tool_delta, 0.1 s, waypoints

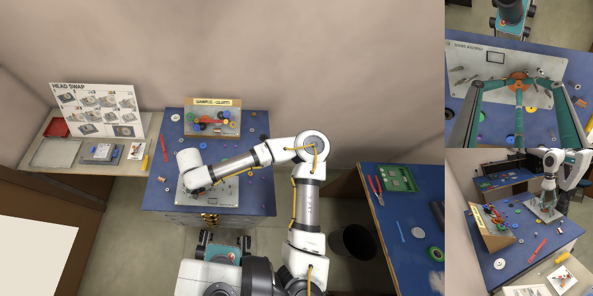R -106 857 254, 0 100 0, -91 0 41, 17, tips 0 -15 199, 12 8 199, -13 8 199. Base. Camera 903, 0 88 47, 100 0 0

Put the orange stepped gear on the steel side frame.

R500500502500500500486t500508497i490494496m510492496
